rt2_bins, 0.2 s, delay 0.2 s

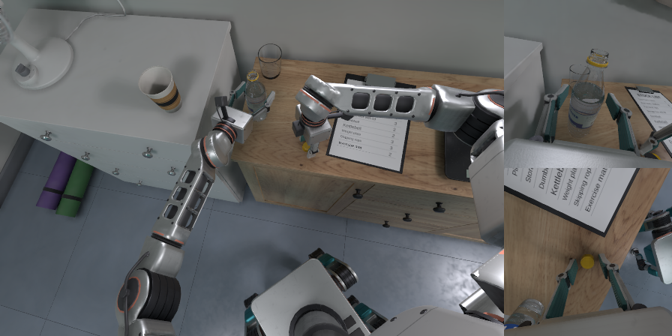R 530 -303 21, 0 0 -100, -97 25 0, 49. L 727 -251 122, 49 -82 -31, -86 -52 1, 85. Camera 300 -46 786, 33 -9 -94, -54 -83 -11

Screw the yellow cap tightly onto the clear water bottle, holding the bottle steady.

0 128 128 128 128 128 128 238 128 128 128 128 128 128 105
